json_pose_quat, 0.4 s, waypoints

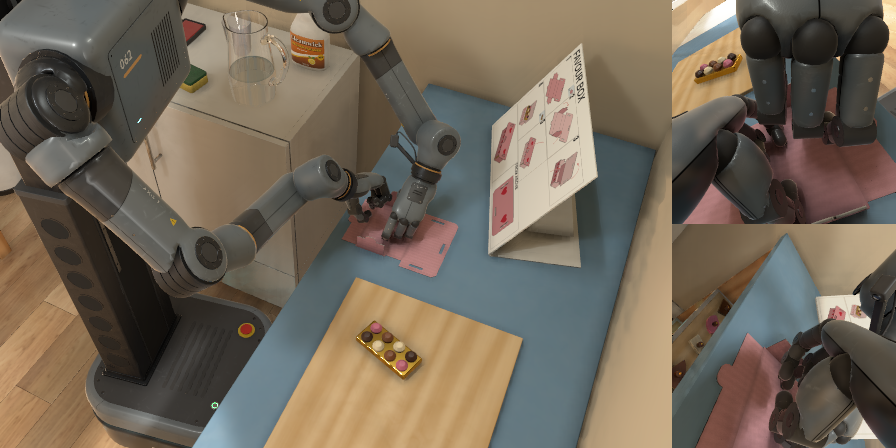R 479 160 41, 37 -5 -93, 32 94 8, 3, tips 18 32 107, 25 60 109, 6 44 75, -13 40 67. L 528 161 0, -20 1 -98, 6 100 0, 23, tips 17 -19 107, 26 -73 109, 6 -44 75, -13 -40 66. Base. Camera 658 -809 1136, -17 63 -76, 96 26 0
{"right": {"position": [0.479, 0.160, 0.041], "rotation": [0.191, 0.167, 0.967, 0.009], "gripper": 0.003, "thumb": [0.018, 0.032, 0.107], "index": [0.025, 0.060, 0.109], "middle": [0.006, 0.044, 0.075], "ring": [-0.013, 0.040, 0.067]}, "left": {"position": [0.528, 0.161, 0.000], "rotation": [0.098, -0.030, -0.995, -0.003], "gripper": 0.023, "thumb": [0.017, -0.019, 0.107], "index": [0.026, -0.073, 0.109], "middle": [0.006, -0.044, 0.075], "ring": [-0.013, -0.040, 0.066]}, "base": [0.000, 0.000, 0.000]}

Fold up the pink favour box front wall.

{"right": {"position": [0.456, 0.165, 0.051], "rotation": [0.109, 0.168, 0.980, 0.007], "index": [0.025, 0.060, 0.108], "ring": [-0.013, 0.041, 0.066]}, "left": {"position": [0.526, 0.162, -0.004], "rotation": [0.100, -0.031, -0.995, -0.001], "gripper": 0.024, "thumb": [0.017, -0.019, 0.108], "ring": [-0.013, -0.040, 0.067]}}
